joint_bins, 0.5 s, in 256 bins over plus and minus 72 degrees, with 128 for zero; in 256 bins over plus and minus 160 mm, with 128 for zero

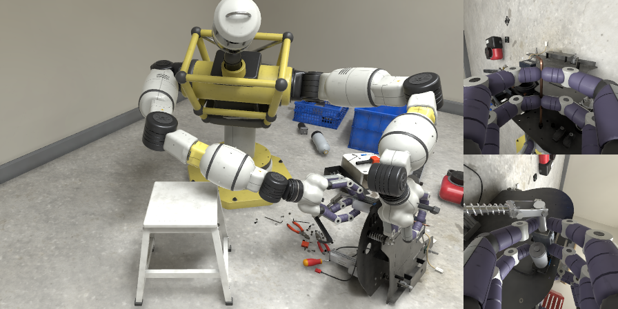R joints 113 -13 -106 69 -6 29 75, 600 532 347, -36 88 -29, -34 17 93, 12, tips 29 -15 234, 29 22 234, -29 28 234, -29 -32 234. L joints 141 49 -126 81 -84 115 -6, 735 708 385, -49 46 -74, 68 -33 -65, 0, tips 30 12 211, 29 -11 212, -29 -10 210, -29 13 210. Torso joints 13. Camera 1892 289 1221, -86 -15 -49, -18 98 2

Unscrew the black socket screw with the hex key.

128 128 128 128 128 128 128 0 128 128 128 128 128 128 128 128 128 128 128 128 128 128 128 128 128 128 128 19 128 134 127 128 122 128 128 122 128 128 133 128 129
